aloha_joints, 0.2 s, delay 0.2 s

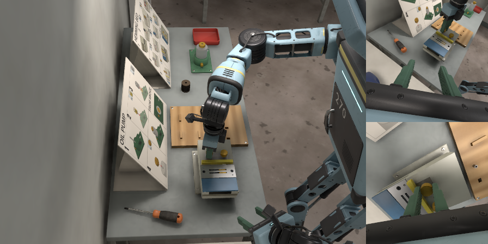R joints 94 14 -94 79 83 -82 -99, 502 -35 100, 1 1 -100, -27 -96 -1, 23. L joints 104 84 -103 118 -54 35 -52, 429 280 219, 37 -73 -58, -89 -46 0, 50. Torso joints 497. Base. Camera 667 791 1193, -5 -66 -75, -100 5 3
[1.809, 1.463, -1.801, 2.065, -0.949, 0.615, -0.912, 0.46, 1.636, 0.238, -1.638, 1.371, 1.441, -1.430, -1.721, 0.21, 0.497, 0.000, 0.000, 0.000]

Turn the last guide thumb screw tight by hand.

[1.811, 1.465, -1.800, 2.068, -0.952, 0.615, -0.910, 0.46, 1.611, 0.242, -1.596, 1.377, 1.412, -1.459, -0.764, 0.00, 0.497, 0.000, 0.000, 0.000]
